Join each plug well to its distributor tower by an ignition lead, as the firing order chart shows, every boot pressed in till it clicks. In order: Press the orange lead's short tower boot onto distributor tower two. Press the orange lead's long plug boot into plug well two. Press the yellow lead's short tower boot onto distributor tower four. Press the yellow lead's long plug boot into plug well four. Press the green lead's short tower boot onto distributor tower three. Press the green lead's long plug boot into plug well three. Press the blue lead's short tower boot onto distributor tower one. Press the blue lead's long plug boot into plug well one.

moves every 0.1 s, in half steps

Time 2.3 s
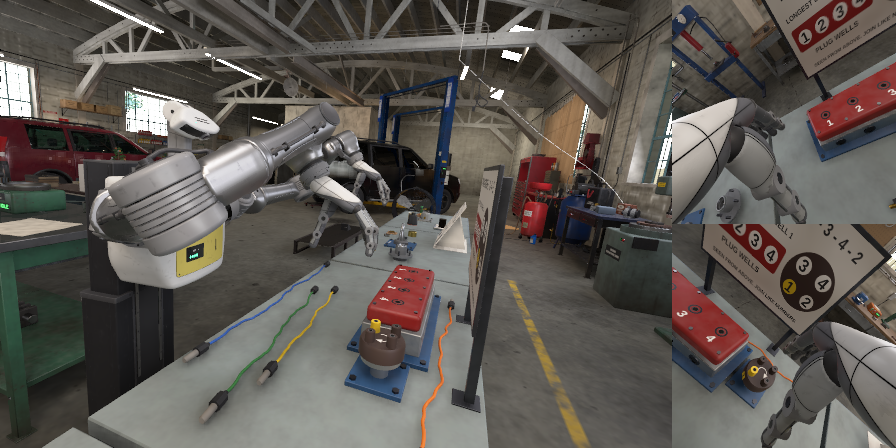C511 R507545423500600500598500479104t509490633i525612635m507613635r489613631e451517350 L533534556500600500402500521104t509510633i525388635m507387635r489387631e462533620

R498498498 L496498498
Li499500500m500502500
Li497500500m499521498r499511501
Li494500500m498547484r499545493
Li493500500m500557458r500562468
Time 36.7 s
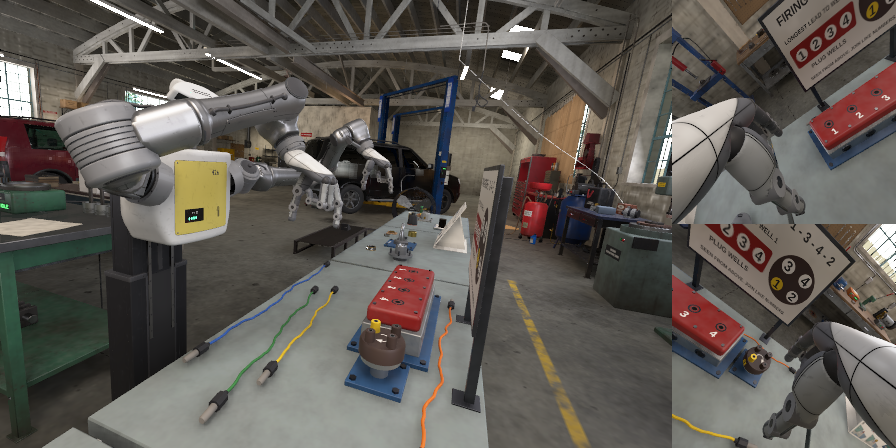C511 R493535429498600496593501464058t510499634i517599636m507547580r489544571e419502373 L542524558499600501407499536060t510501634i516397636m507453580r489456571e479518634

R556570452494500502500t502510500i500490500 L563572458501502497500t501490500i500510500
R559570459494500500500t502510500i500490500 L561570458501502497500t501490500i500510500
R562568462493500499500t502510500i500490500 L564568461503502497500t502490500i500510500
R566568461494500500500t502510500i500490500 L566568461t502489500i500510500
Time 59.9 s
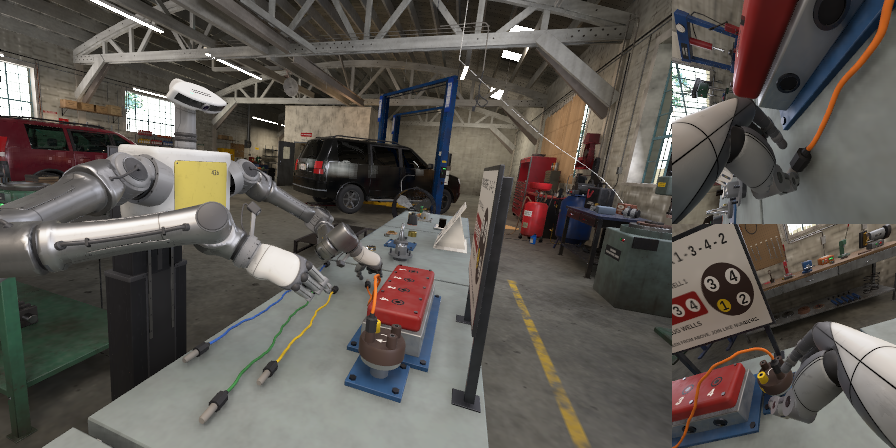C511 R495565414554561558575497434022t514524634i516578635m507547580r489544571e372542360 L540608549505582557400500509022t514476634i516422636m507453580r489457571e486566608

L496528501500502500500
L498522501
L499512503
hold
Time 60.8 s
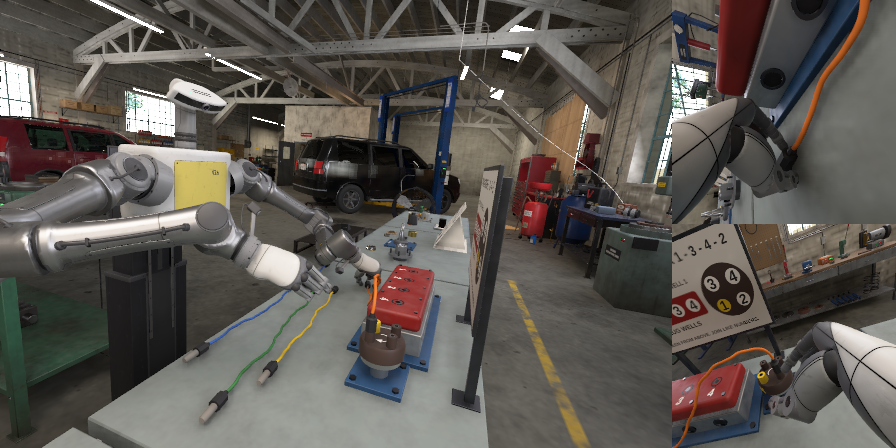C511 R495565414554561558575497434022t514524634i516578635m507547580r489544571e372542360 L540613549506582557400500510017t515473634i516426636m507453580r489457571e485567608

Lt500497501i500506500
Lt500497501i500506500
Lt501496500i501506500
Lt501494500i501507500
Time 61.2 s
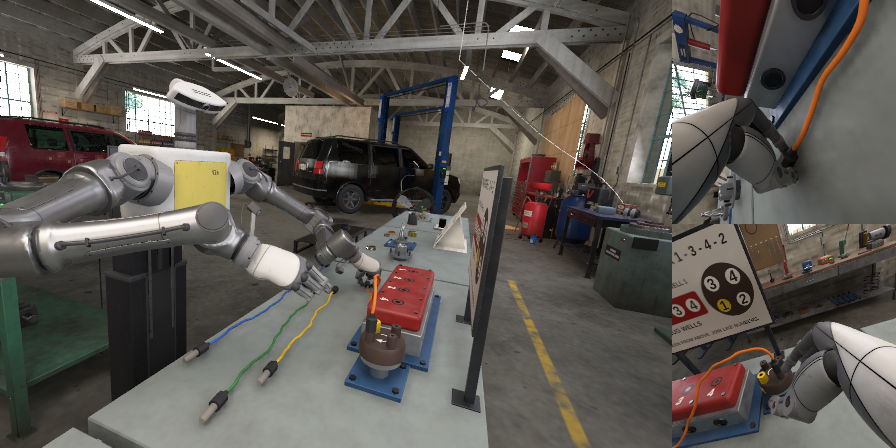C511 R495565414554561558575497434022t514524634i516578635m507547580r489544571e372542360 L540613549506582557400500510010t515469634i517432636m507453580r489457571e485567608

Lt501494500i501507500
Lt500498500i500504499
Lt501487495i502515494m500500499r500500499
Lt503475491i505526489m500500496r500500497
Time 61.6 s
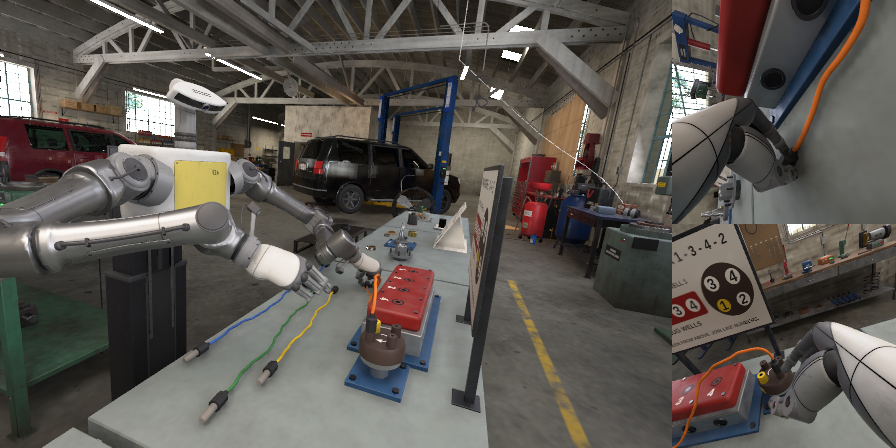C511 R495565414554561558575497434022t514524634i516578635m507547580r489544571e372542360 L540613549506582557400500510007t516468634i517436636m507453579r489457571e485567608

Lt502479493i504521492
Lt501484495i500516494m500500496r500500497
Lt502481494i498519492m500500497r500500497
Lt502483495i501516494m500500497r500500497
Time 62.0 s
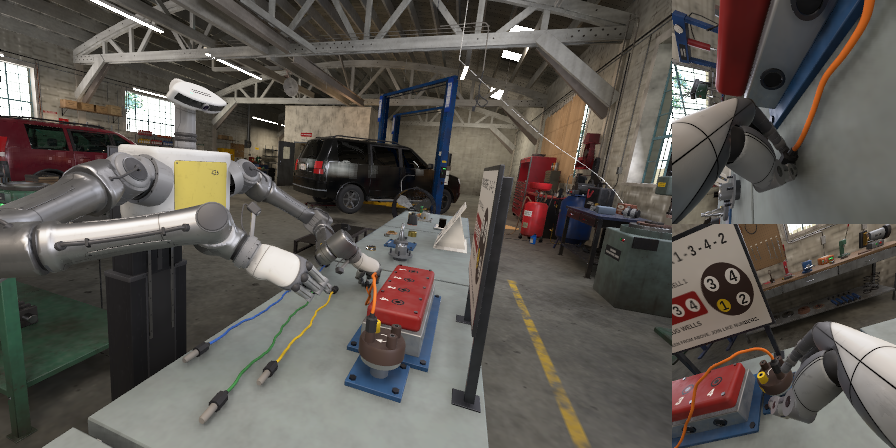C511 R496565414554561558575497434022t514524634i516578635m507547580r489544571e372542360 L540613549506582557400500510004t516465634i517438635m507453574r489456566e485567608

R499498503 Lt501487496i502513496m500500497r500499497
Lt501487496m500500497r500499497
Lt501487496m500500497r500499497
L498490501498500501500t501487496m500500497r500499497
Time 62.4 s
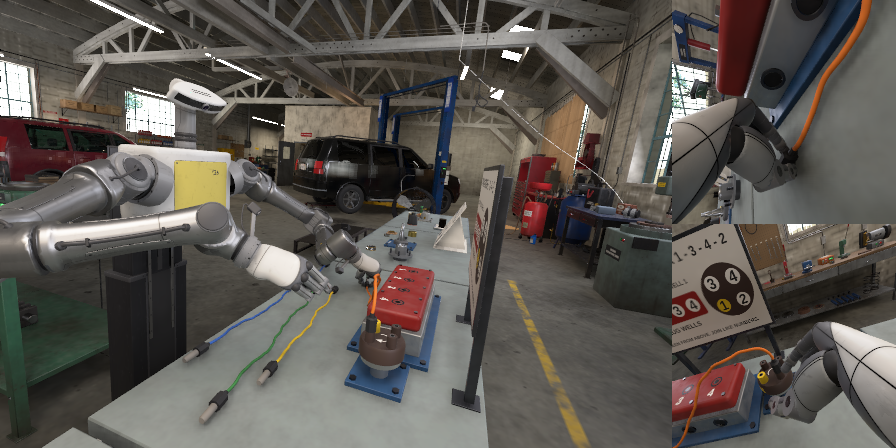C511 R496565414554561558575497434022t514524634i516578635m507547580r489544571e373542360 L539613549506582557400500510004t516465634i517437635m507453570r489455562e485567608

L498476501492500501500t501487496m500499498
L500464500484500502500
L500460500474502506500t501487496i502513495m500499499r500499499
L499460498466504507500t501487496
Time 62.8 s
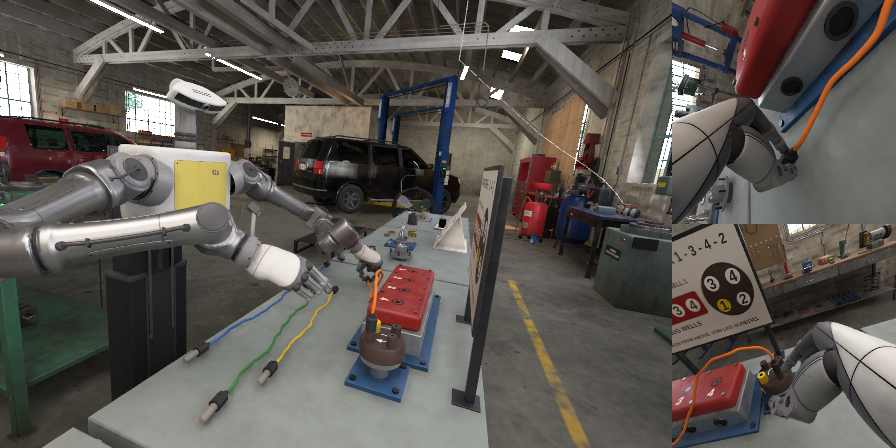C511 R496565414554561558575497434022t514524634i516578635m507547580r489544571e373542360 L540606548504590544401498511004t516465634i517438635m507452568r489454560e484565612

L500464496464504506500t501487496
L504462490464502506500t501487496
L510458481464502506500t501487496e493482525
L514448471464502506500t501487496
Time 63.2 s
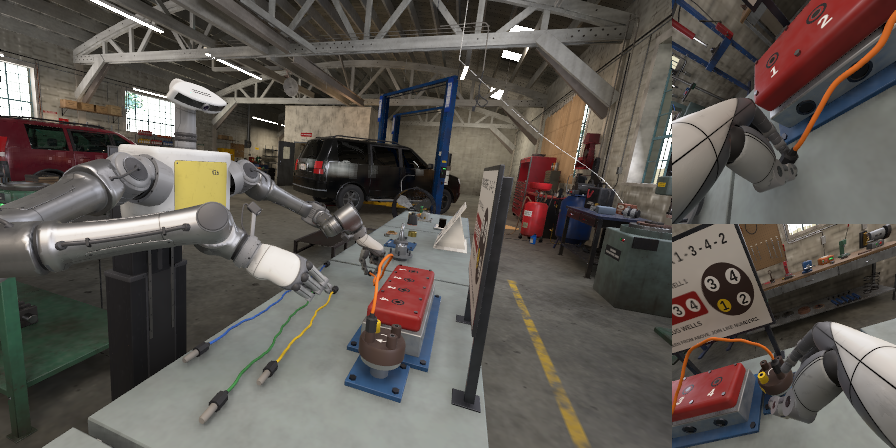C511 R496565414554561558575497434022t514524634i516578635m507547580r489544571e373542360 L541598544500598518401497514005t516465634i517438635m507452568r489454560e481561619

L520434458464500506500t501485495i502514494
L523424450464500506500t501487496i502512495
L522422448461502505500t501487496
L520424449461502505500t501487496
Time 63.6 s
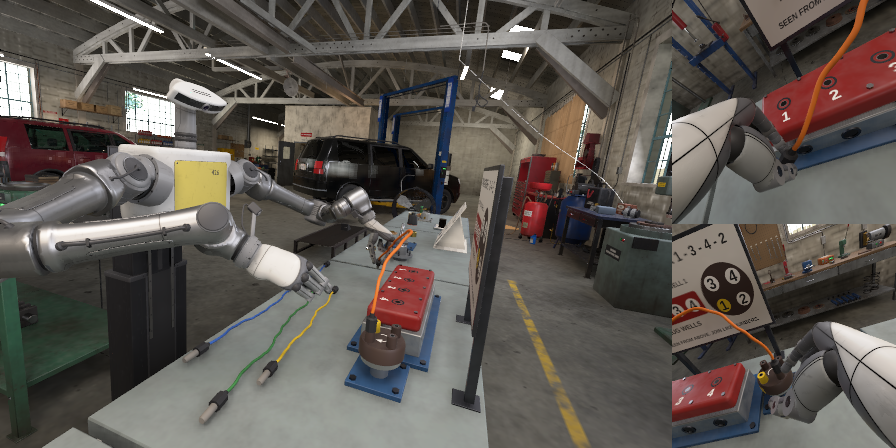C511 R496565414554561558575497434022t514524634i516578635m507547580r489544571e373542360 L546582532496599490401497515004t516465634i517437635m507452568r489454560e483559617

L520430453464502506500t502484495i503516494
L524436452464502506500t502480493i504519492
L530444447464502506500t502477491i504522490
L540456443463502504500t503474490i504525489
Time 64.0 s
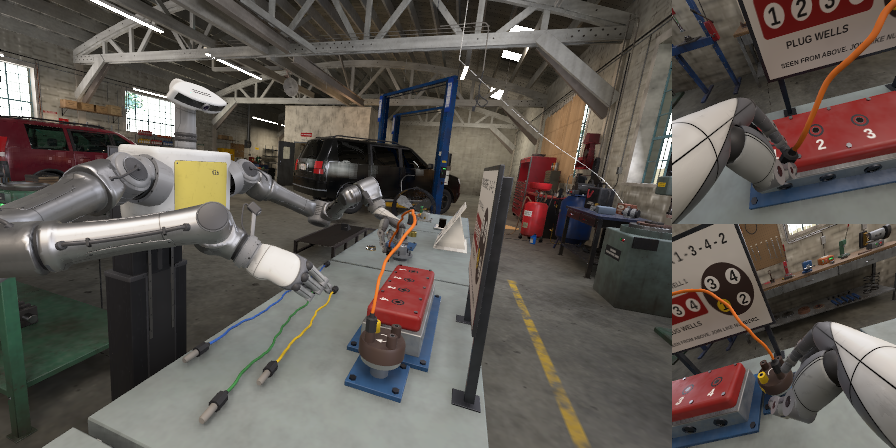C511 R496565414554561558575497434022t514524634i516578635m507547580r489544571e373542360 L553569519491593464402497518003t516464633i518438635m507452568r489454560e487559612

L551472439463502504500t502478492i502522491
R498498501 L552488441463502504500t503475490i505525489
L545500450463502504500t503472488i506528486
L533508463463502504500t503471487i506529485
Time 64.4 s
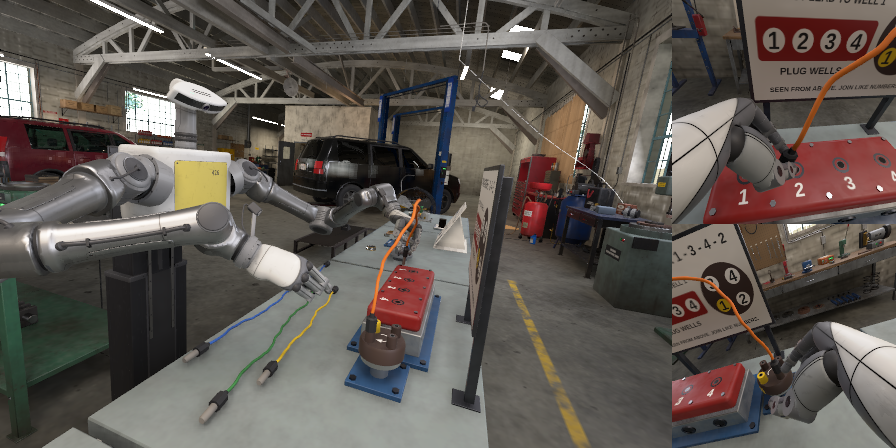C511 R496565414554561558575497434022t514524634i516578635m507547580r489544571e373542360 L563567506486579441402498521002t516463633i517438635m507452568r489454560e490564602

L520512475464500506500t503471487
L511512485465500505500t503472488
L506512489467498504500t503472488
L500512489474498504500t502475490i505526488
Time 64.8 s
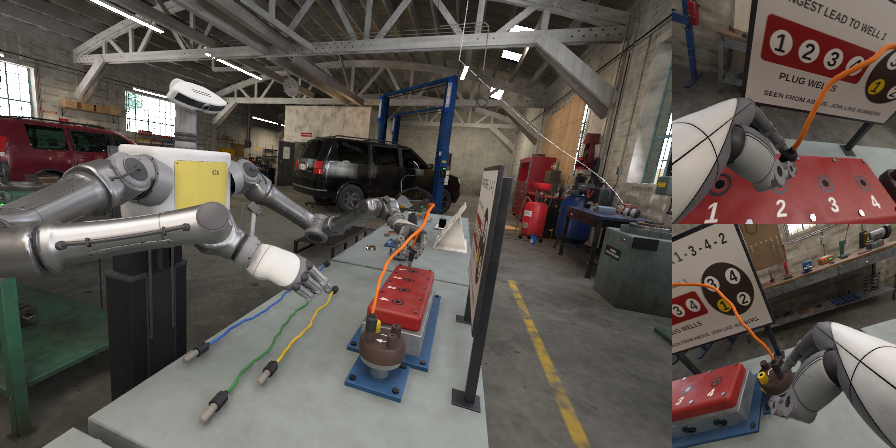C511 R496565414554561558575497434022t514524634i516578635m507547580r489544571e372542360 L566569502483562423402499521002t516463633i517438635m507452568r489454560e486572599

L496512489482500503500t501483494i503519493m500499499r500499499
L496508491t500490497i502512496
L497504497496498500500t500490497
Lt500489497
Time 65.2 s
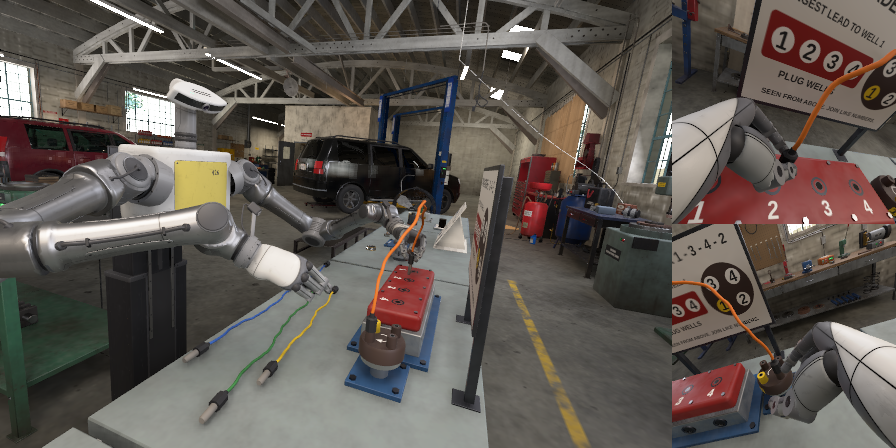C511 R496565414554561558575497434022t514524634i516578635m507547580r489544571e372542360 L565570500483556419402500521004t516465634i517437635m507451567r489453559e484576597

L497498503500500500500t500488496r500500501
Lt501487496
L498498501t501487496
Lt501486496
Lt501486496
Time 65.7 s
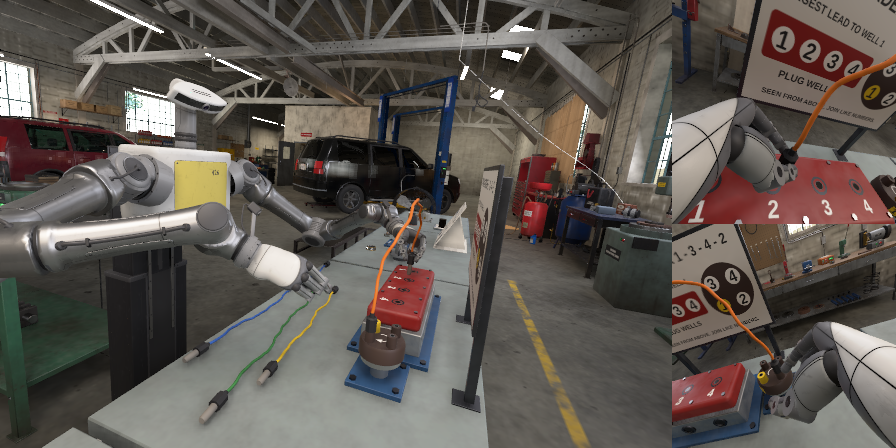C511 R496565414554561558575497434022t514524634i516578635m507547580r489544571e372542360 L565570500482557419402500521007t516466634i517436636m507451567r489453560e484576597

L498500501t501486496
L501504502499500498500t501485496
L501506502499500496500t501485496
L500506500499500496500t501485495
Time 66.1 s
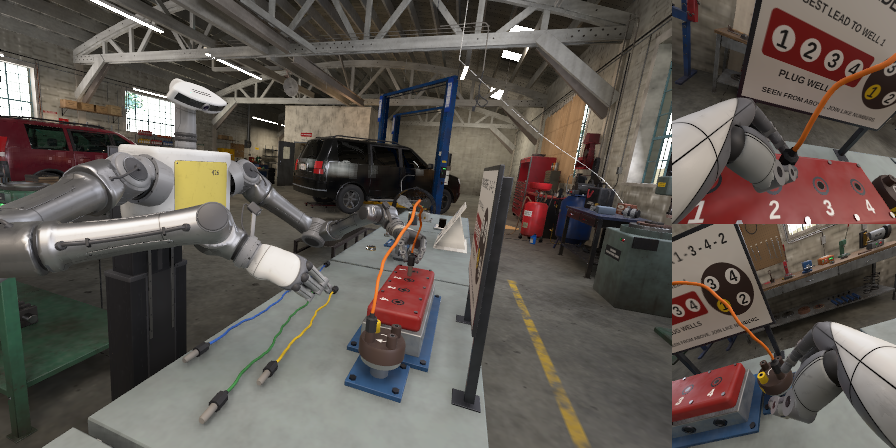C511 R496565414554561558575497434022t514524634i516578635m507547580r489544571e372542360 L566571500483556419402501521008t516468634i517435636m507451567r489453560e483577597

L500506500t501484495
L498508501499500498500t501484495
L499510503t501484495
L499510503t501484495
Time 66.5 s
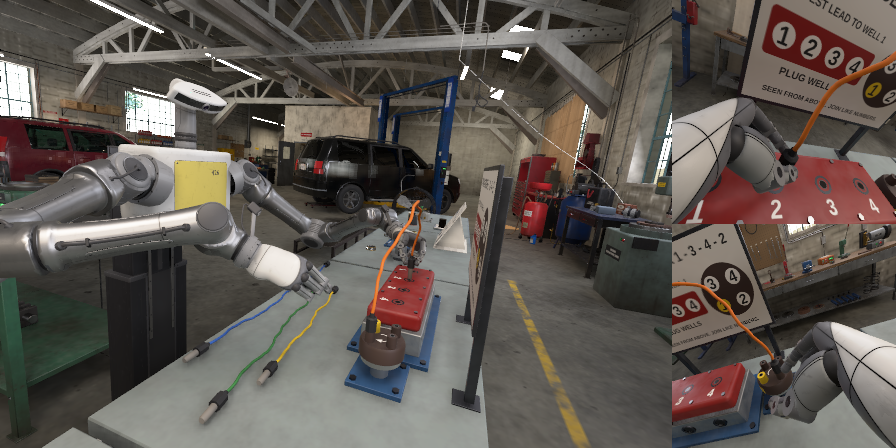C511 R496565414554561558575497434022t514524634i516578635m507547580r489544571e372542360 L566573500484556419402502521009t516468634i517435636m507451567r489453560e483578597

L498508501t501484495
L496508501t501484495
L496510501t501484495
L498510501t501484495
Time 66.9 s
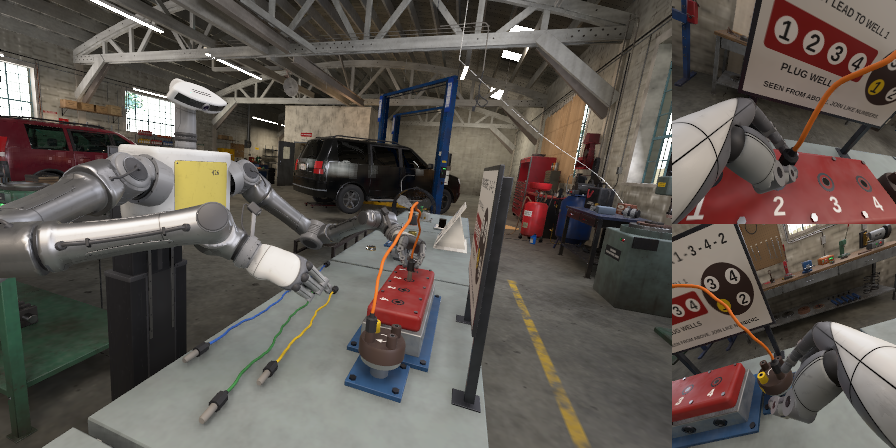C511 R496565414554561558575497434022t514524634i516578635m507547580r489544571e372542360 L566576500484556419402502521009t516468634i517435636m507451567r489453560e482579597

L498510501t501484496
L498510501t501484496
L498510501t501484496
L498510501t501484495
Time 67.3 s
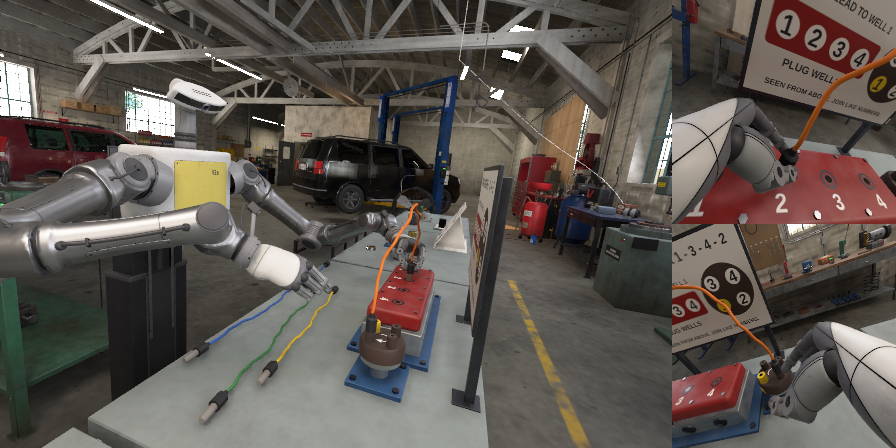C511 R496565414554561558575497434022t514524634i516578635m507547580r489544571e372542360 L566578500484556419402503521009t515468634i517435636m507451567r489453560e481580597

L498514501t502480494i503518493
L499516503t502477492i504521491
L501520502t502474491i504525490
L500516500t503471489i505528488
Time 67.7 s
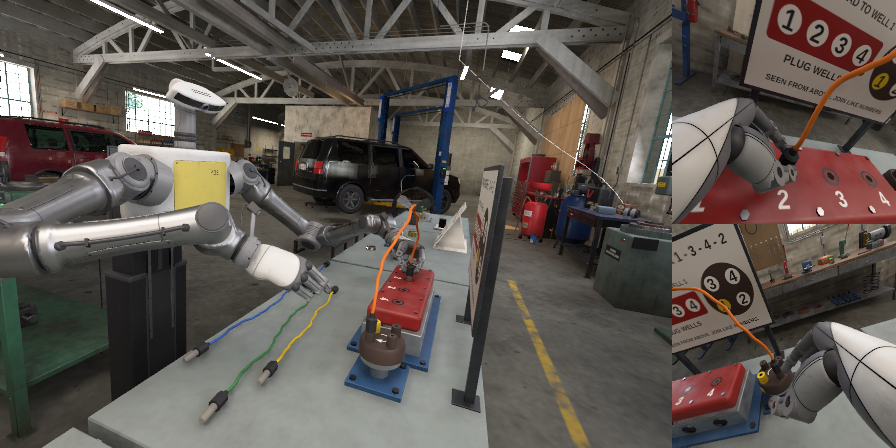C511 R496565414554561558575497434022t514524634i516578635m507547580r489544571e373542360 L566580500484556419402502521008t516467634i521435636m507451567r489453560e481581596

L498516501500500500500t504468487i502531485
L500518500t504467486i501532483
L500524500t504468487i506532484
L499528503t503468487i506533484
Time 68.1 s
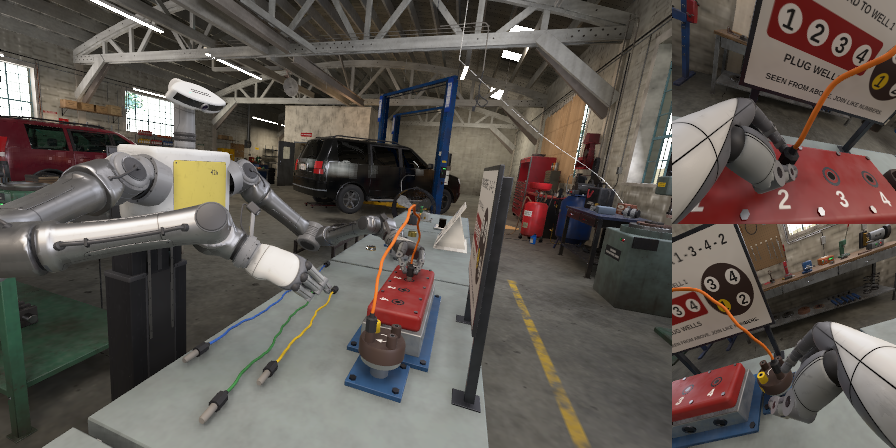C511 R495565414554561558575497434022t514524634i516578635m507547580r489544571e373542360 L566580500484555418402503521007t516467634i517435635m507451567r489453560e480581596

L499532503t504468487i506532484
L498534501t504468487
L500530500t504468487
L498524501t504468486
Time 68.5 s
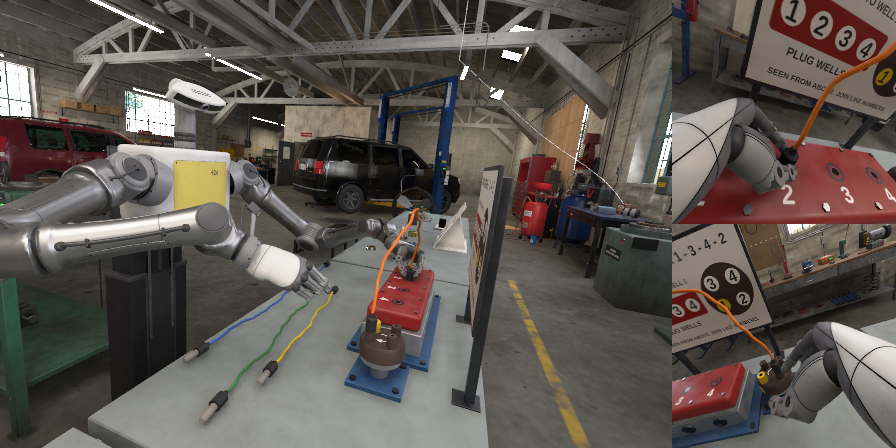C511 R496565414554561558575497434022t514524634i516578635m507547580r489544571e373542361 L566584500484555418402503521008t516467634i517436635m507451567r489453560e479583596

L498524501t504467486
L498528501t504468487
L498532501t504468487
L498538501t504468487
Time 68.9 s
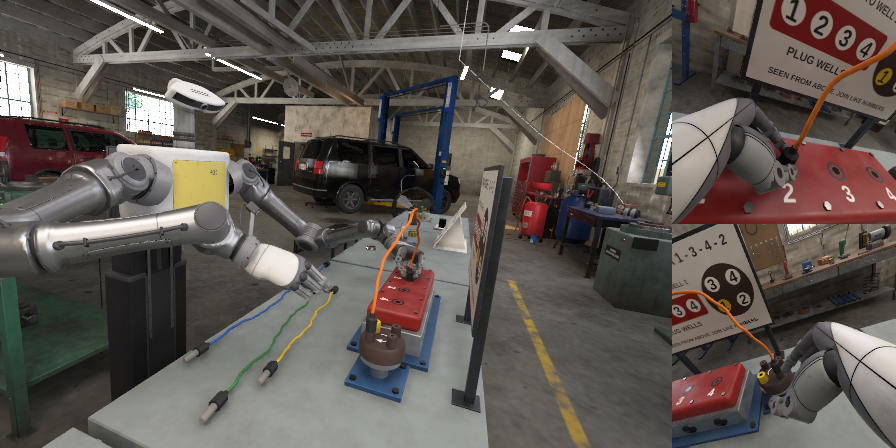C511 R495565414554561558575497434022t514524634i516578635m507547580r489544571e373542361 L566584500484555418402504521007t516467634i517436635m507451567r489453560e479583596

L498542501t504468487
L503502501501500502500t504468487
L503500501t504468487
L500504500t504468487
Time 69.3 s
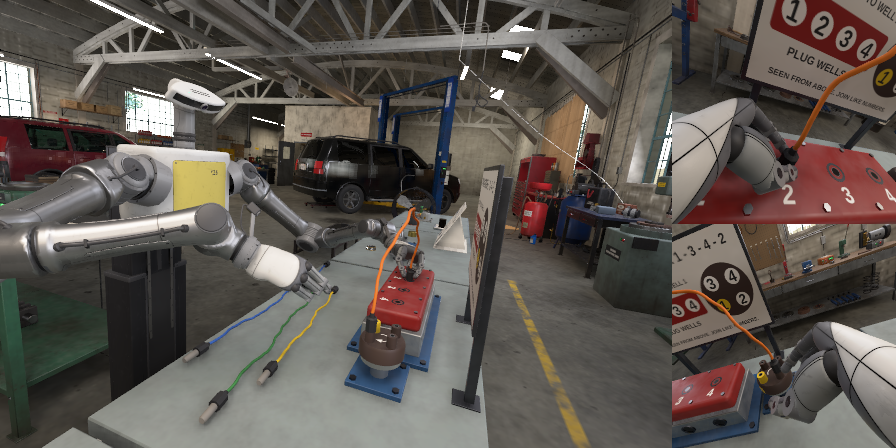C511 R496565414554561558575497434022t514524634i516578635m507547580r489544571e373542361 L566584500484555418402503521008t515468634i517437635m507451567r489453560e479583596

L496504501502500499500t504466486i506530485
Lt504467486
Lt504467487
L498498501500500500500t504467487
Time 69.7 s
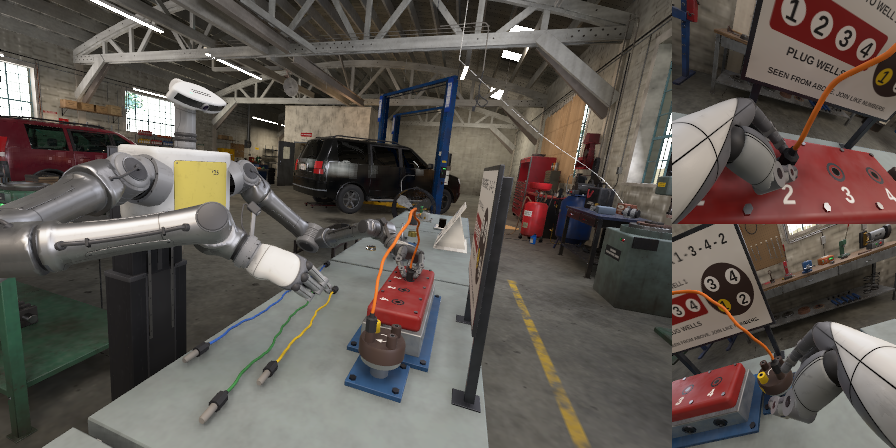C511 R496565414554561558575497434022t514524634i516578635m507547580r489544571e373542360 L566584500484555418402503521008t516468634i517436635m507451567r489453560e479583596

Lt504467487
Lt504467486
Lt504467486
L498500501t502476492i504522491
L498502501t500493498i501507498
L496504501503500501500t500501500i500499500
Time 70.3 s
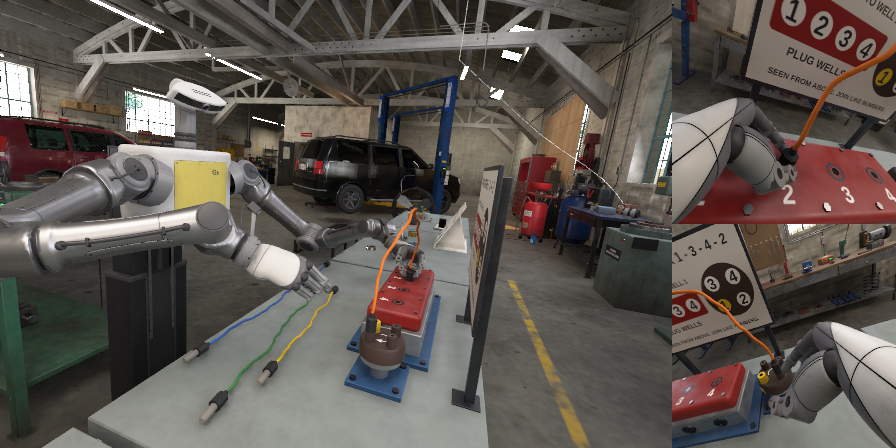C511 R496565414554561558575497434022t514524634i516578635m507547580r489544571e373542360 L566584500484555418402503521009t515468634i517435635m507451567r489453560e479583596

hold
L498504501t500501500
Lt500501500i500500499
Lt500503500i500498500
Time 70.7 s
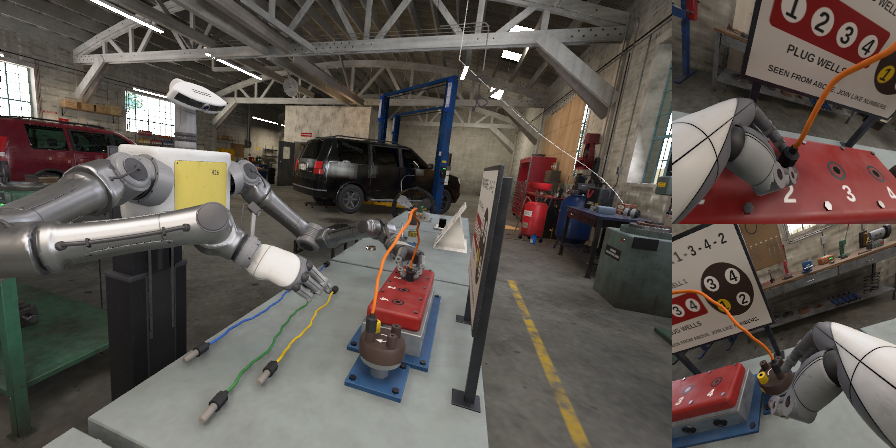C511 R496565414554561558575497434022t514524634i516578635m507547580r489544571e372542360 L566584500483556419402502521012t515470634i517433635m507451567r489453560e479583596

Lt499507500i499492500m500500502r500502503
Lt498510500i499489500m500502507r500503507
Lt498510500m499503509r500503507
Li500497500m499502508r500501506
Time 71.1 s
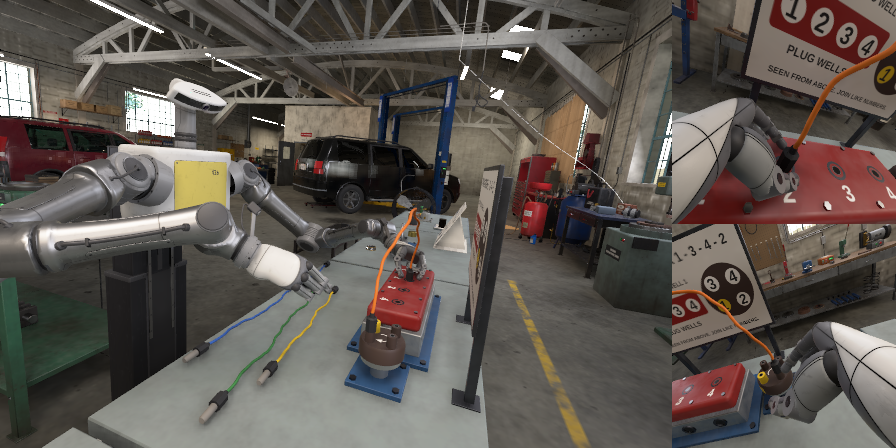C511 R496565414554561558575497434022t514524634i516578635m507547580r489544571e372542360 L566584500484556419402502521023t514477633i516422635m507454575r489456567e479583596

Lt499506501m499500506r500501504
Lm500500502
Lm500499502r500500502
Lt499503501
hold
R498498501 L500500504m500500501
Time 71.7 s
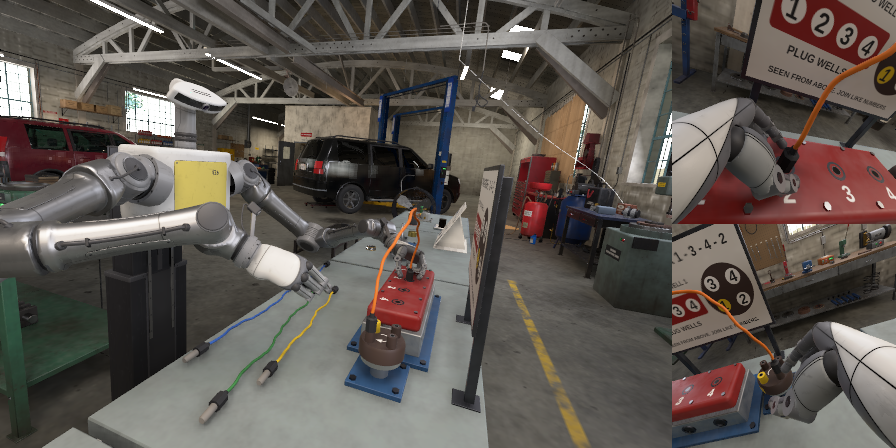C511 R496565414554561558575497434022t514524634i516578635m507547580r489544571e373542360 L566584500483556419402502521025t514479634i516422635m507453579r489456571e479582596

R496498495498498501500 L501492513t500503500
R492498490496498501500 L502478527504500499500t500502500
R489496489494498502500 L503460544509500496500t500498500
R489494489494498502500 L497446557517502495500t501496500
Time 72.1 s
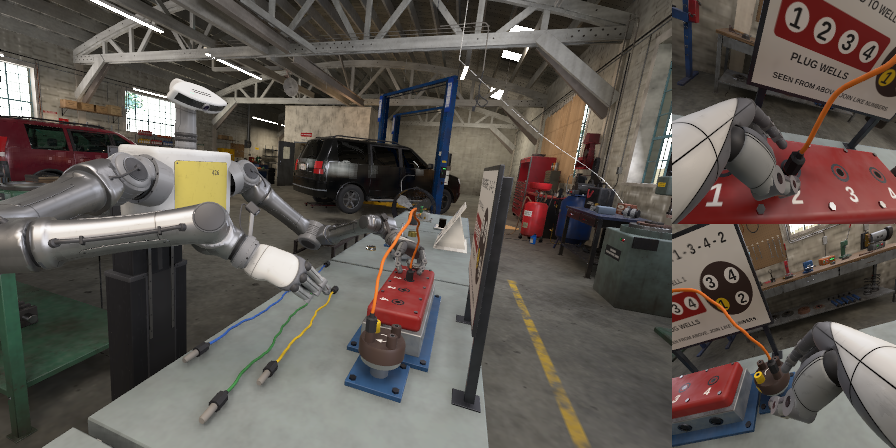C511 R495565412553563557575496435022t514524634i516578635m507547580r489544571e371539360 L567580505484559421402502521026t513480634i516422635m507453580r489456571e480579600

R488494487494496502500 L481442559526504496500t501496500
R487496484494496500500 L461446554533506497500
R486498482492498501500 L439458542538508498500
R487498479492498501500 L424474530539508500500
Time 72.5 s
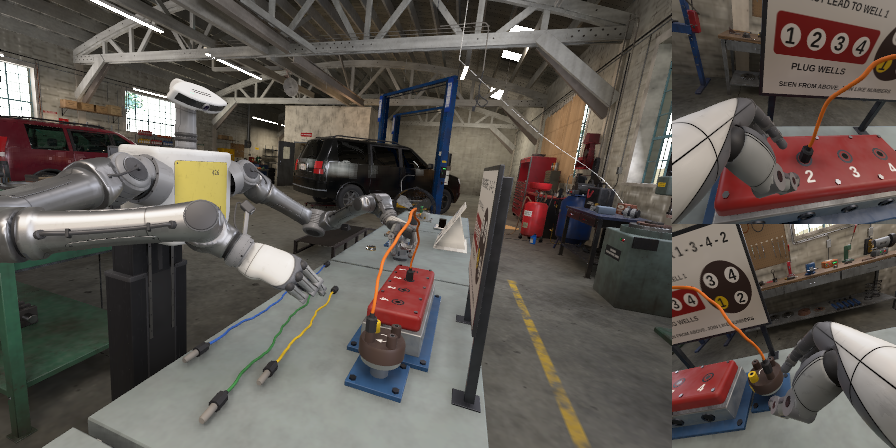C511 R492565408551566555577494436022t514524634i516578635m507547580r489544571e368535359 L559570517483576437403499525023t514477634i516422635m507453580r489456571e482568612

R487498479493496503500 L421494523536508499500
R486500480491496504500 L427514516536506499500
R486500482491496504500 L435530511537506496500
R487502479493496503500 L440538507538506493500
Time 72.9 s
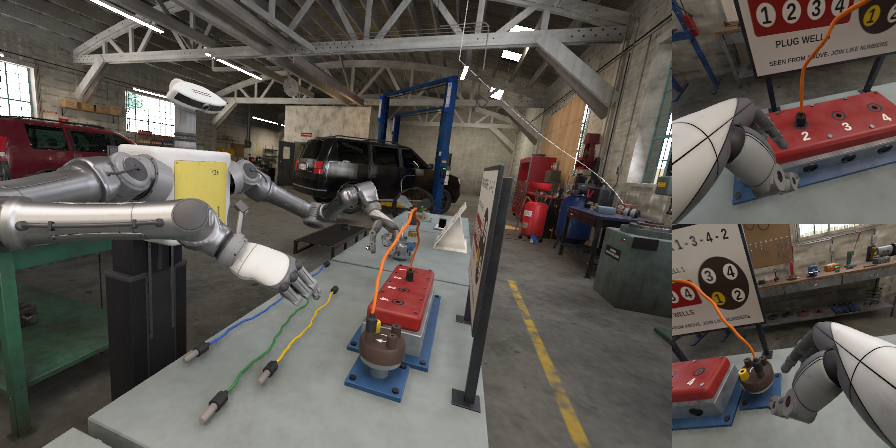C511 R490565403548571552579492439022t514524634i516578635m507547580r489544571e365530359 L543573522483590461404494528022t514477634i516422635m507453580r489456571e482562618

R488500481493496503500 L444544505538504491500
R486498482493496503500 L446548504536504492500
R487496484495494504500 L447550506535504490500
R487494484495496504500 L447548506536502488500
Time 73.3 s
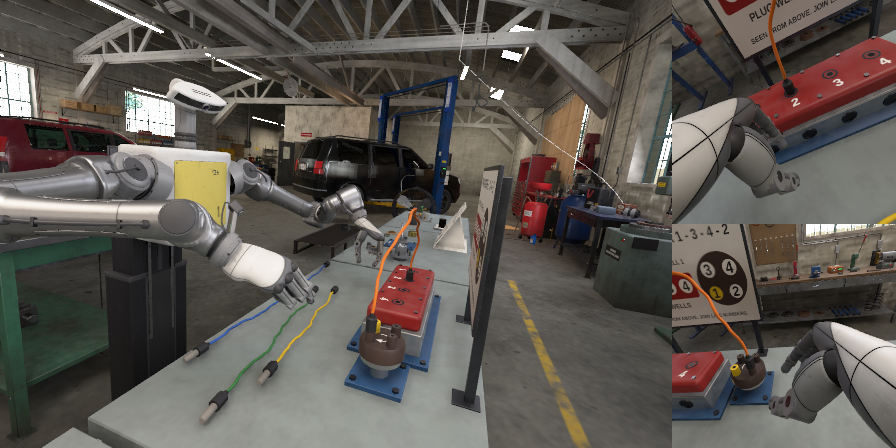C511 R487565399544574550581491443022t514524634i516578635m507547580r489544571e362526359 L532584524490599487404494528022t514477634i516422635m507453580r489456571e482562617

R489492483495496504500 L445544507536502488500
R490492485495496504500 L443540508534502489500
R490494487494496502500 L440538507533502487500
R490494487494498502500 L438538507535502486500
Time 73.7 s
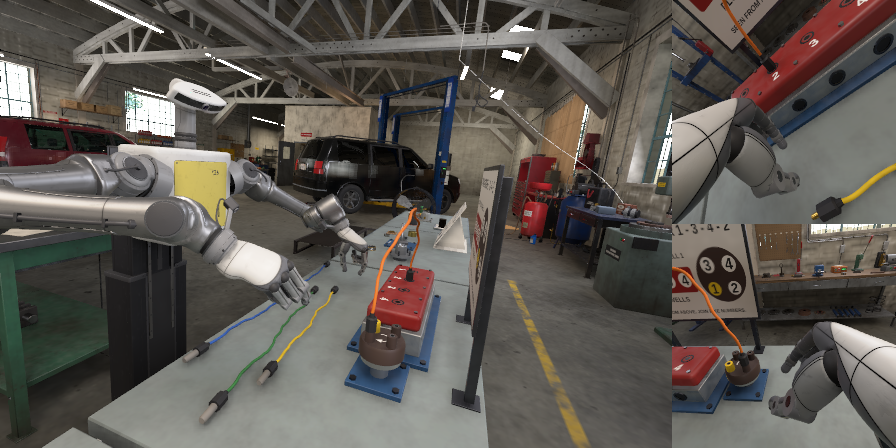C511 R485564395541578548583491445022t514524634i516578635m507547580r489544571e360522359 L520593526500599513404496528022t514477634i516422635m507453580r489456571e483565612

R491496488496498501500 L439534509535500486500
R492496490496498501500 L443530508533500487500e519510456
R492498490496498501500 L452526504532502487500e546458460
R493498492496498501500 L465522505529500491500e569406462
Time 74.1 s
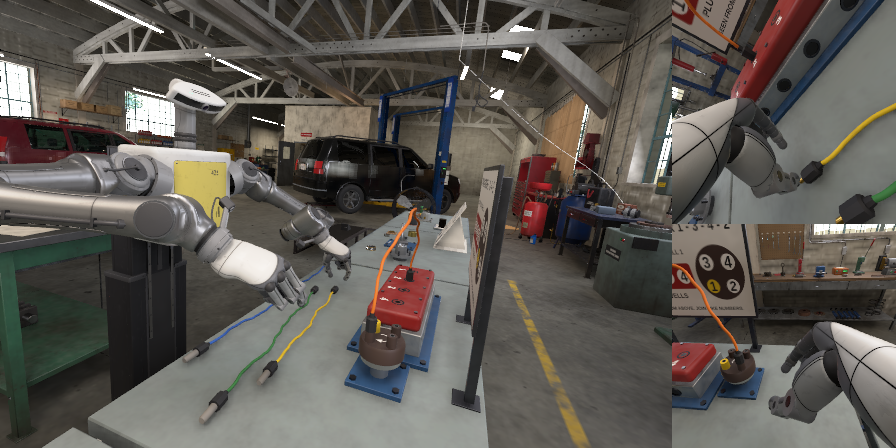C511 R483564392539579547584490447022t514524634i516578635m507547580r489544571e359521359 L509600528511592537404500528022t514477634i516422635m507453580r489456571e489565604

R494498496 L484520509517498495500e549424472
R497498499498500501500 L496516506e517472489
L497510503501500502500
hold
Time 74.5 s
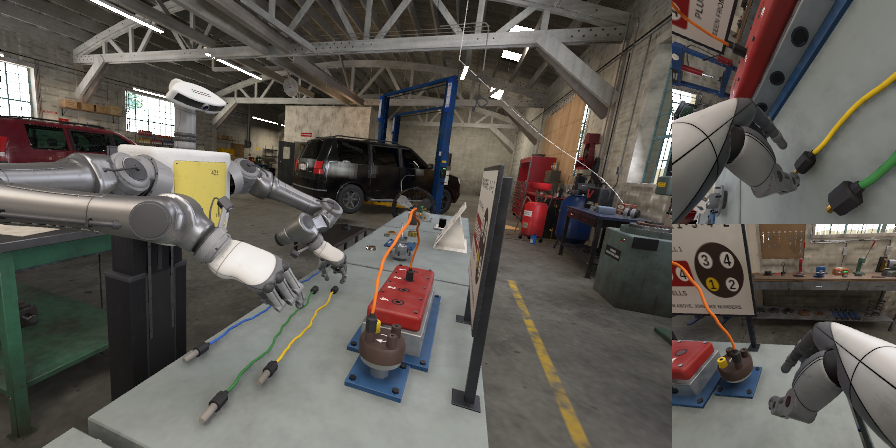C511 R483564391538580546584490447022t514524634i516578635m507547580r489544571e358520359 L507603529513589544404500527022t514477634i516422635m507453580r489456571e495556601

R497498503
hold
L501498502
hold
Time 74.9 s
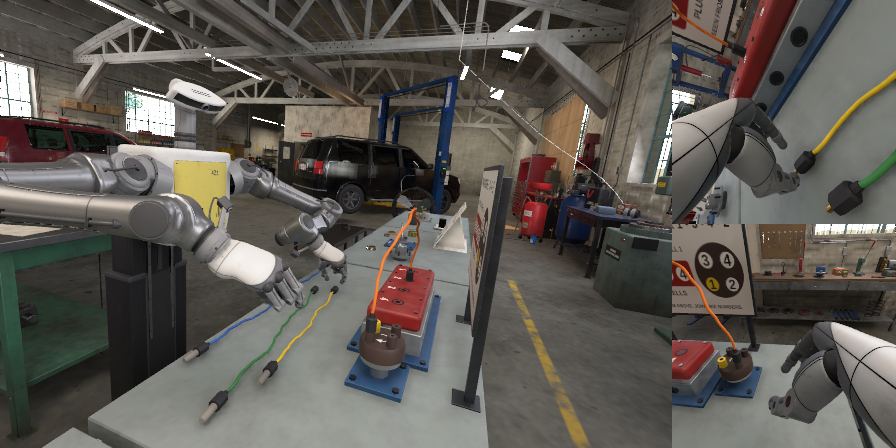C511 R483564391538580546584490447022t514524634i516578635m507547580r489544571e358520359 L507603529512589544404500527022t514477634i516422635m507453580r489456571e495555601

L499512503
L501534504
L501544504498500501500
L499542503
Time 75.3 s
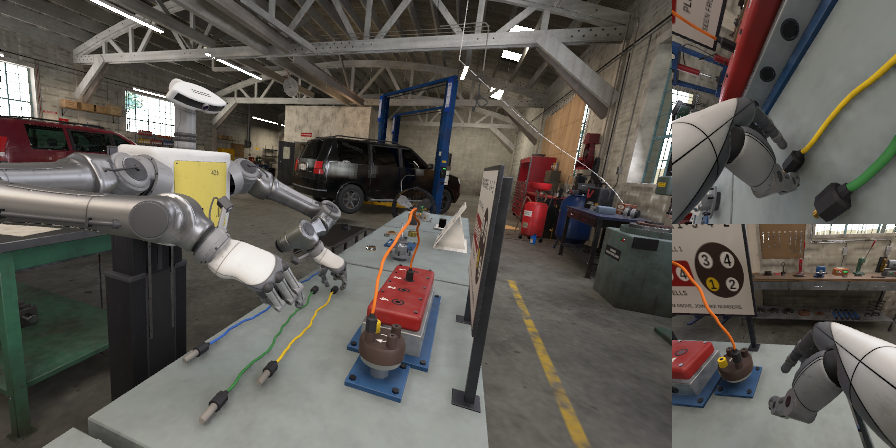C511 R483564391538580546584490447022t514524634i516578635m507547580r489544571e358520359 L507610529512589544404499527022t514477634i516422635m507453580r489456571e493558602

L499526503
L499510503
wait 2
Lt500499500i500499500
Lt501496500i500503500
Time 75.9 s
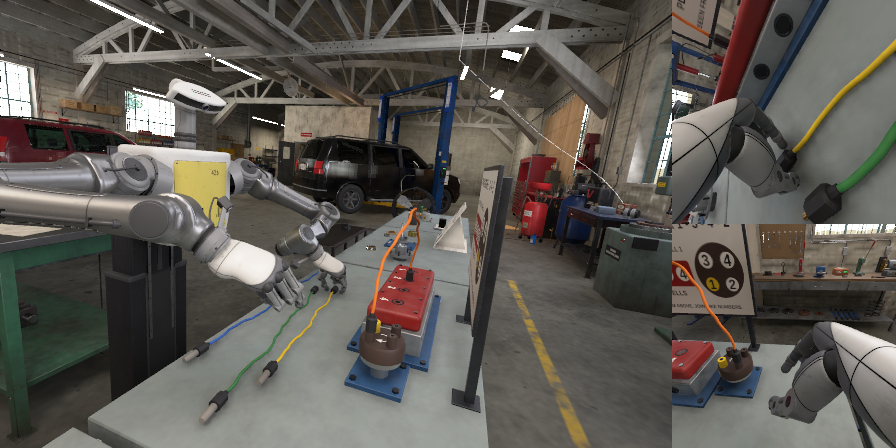C511 R483564391538580546584490447022t514524634i516578635m507547580r489544571e358520359 L507613529512589543404500527022t514477634i516422635m507453580r489456571e492560602

Lt501494500i500504500
Lt501494500i500504500
Lt501495500i500505500
Lt501495500i500505500
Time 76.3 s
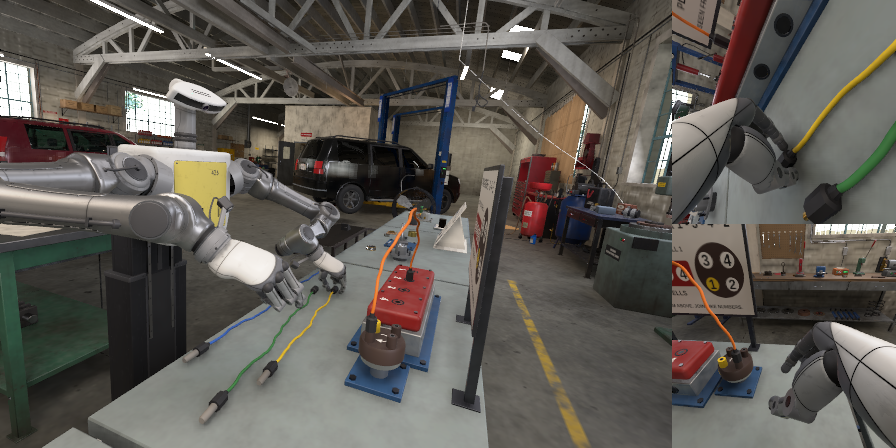C511 R483564391538580546584490447022t514524634i516578635m507547580r489544571e358520359 L507613529512589543404500527013t515470634i517426635m507453580r489456571e492560602

Lt501496500i500505500
Lt501495500i500505500
Lt500500499i500505500
Lt501493498i501507498
